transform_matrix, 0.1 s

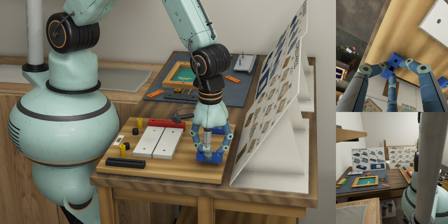R 147 -475 56, 0 2 -100, 68 73 1, 27, tips 0 -13 146, 21 14 147, -22 14 147. Base. Camera -561 -1524 766, 44 79 -42, 86 -50 -3
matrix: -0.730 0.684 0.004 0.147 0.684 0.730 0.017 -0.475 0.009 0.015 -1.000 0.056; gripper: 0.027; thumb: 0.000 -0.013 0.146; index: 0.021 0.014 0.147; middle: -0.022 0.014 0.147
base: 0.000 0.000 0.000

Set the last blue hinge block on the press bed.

matrix: -0.730 0.684 0.004 0.147 0.684 0.730 0.016 -0.475 0.008 0.014 -1.000 0.043; gripper: 0.012; thumb: 0.000 -0.001 0.140; index: 0.019 0.006 0.145; middle: -0.019 0.005 0.145
